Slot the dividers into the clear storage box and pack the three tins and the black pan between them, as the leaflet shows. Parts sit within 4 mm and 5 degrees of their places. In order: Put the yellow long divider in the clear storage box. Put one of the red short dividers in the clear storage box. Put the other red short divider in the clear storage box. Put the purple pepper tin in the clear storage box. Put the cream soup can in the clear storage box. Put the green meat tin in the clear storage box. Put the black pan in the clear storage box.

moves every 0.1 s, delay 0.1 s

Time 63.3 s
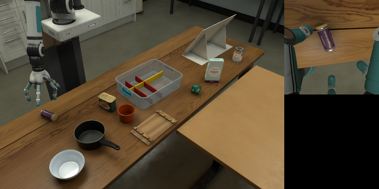C540 R371718504498597474401502514116t500434647i613463629m539553647r461553647l388464629e375570572

R500510496504500500500
R500521492508500500500
R499529489511500499500
R499532487512500499500
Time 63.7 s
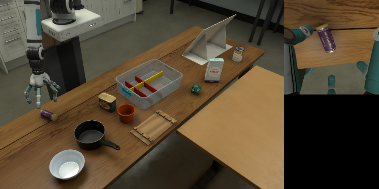C540 R371722503498598480401501514116t500434647i613463629m539553647r461553647l388464629e375574568

R499532488511500499500
R500530490510500499500
R500527493507500499500
R500524496504500500500
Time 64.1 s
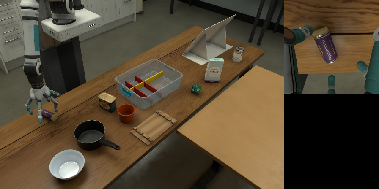C540 R371736498500600497401500514116t500434647i613463629m539553647r461553647l388464629e374588556

R500521499
R500517501
R500510501
hold
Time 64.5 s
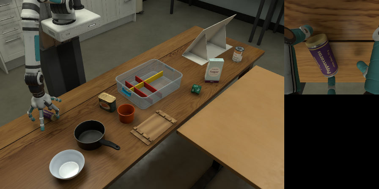C540 R371746497500600501401499514116t500434647i613463629m539553647r461553647l388464629e374597550

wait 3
Rt500502500m499499500r501499500
Rt500506500m497496500r503496500
R500498502t500509500m495493500r505493500
Rt500510500m494491500r506491500
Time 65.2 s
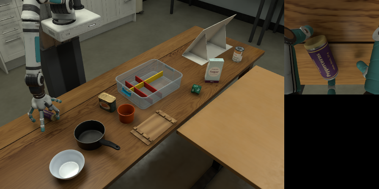C540 R371747496500600500401499514112t500436647i613463629m538552647r462552647l388464629e374597550

R500498502500499499500t500507500m497496500r503496500
Rt500503500m497496500r503496500
Rt500500499m499499500r501499500
Rt500507499i499501501m495494499r505494499l501500501
